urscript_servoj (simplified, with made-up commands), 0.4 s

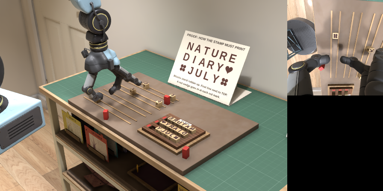R joints -7 26 -16 136 20 18 -8, 510 -59 68, 4 -2 -100, 95 -30 4, 28, tips 0 -27 158, 30 122 159, 0 24 160, -30 124 157. Torso joints 541. Camera -443 -854 695, 74 49 -46, 53 -84 -5
servoj([-0.1291, 0.4489, -0.2799, 2.3694, 0.3452, 0.3150, -0.1463])
rq_move(209)
set_thumb([0.000, -0.027, 0.158])
set_index([0.030, 0.122, 0.159])
set_middle([0.000, 0.024, 0.160])
set_ring([-0.030, 0.124, 0.157])
set_torso([0.541])

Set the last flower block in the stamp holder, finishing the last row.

servoj([-0.2607, 0.4877, -0.2788, 2.3387, 0.3780, 0.3120, -0.0430])
set_thumb([0.000, -0.026, 0.158])
set_index([0.030, 0.126, 0.156])
set_ring([-0.030, 0.124, 0.158])
